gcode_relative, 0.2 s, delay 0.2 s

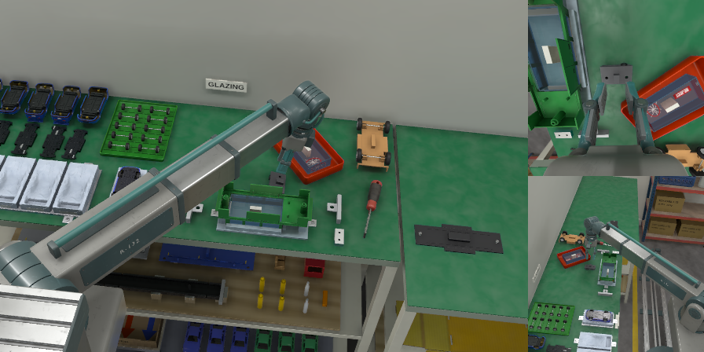R 613 -430 89, 0 21 -98, 100 1 0, 29. Base. Camera -562 -425 1337, 67 2 -74, 9 -99 5

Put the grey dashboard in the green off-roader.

G91 G1 X0.1 Y0.1 Z-11.0
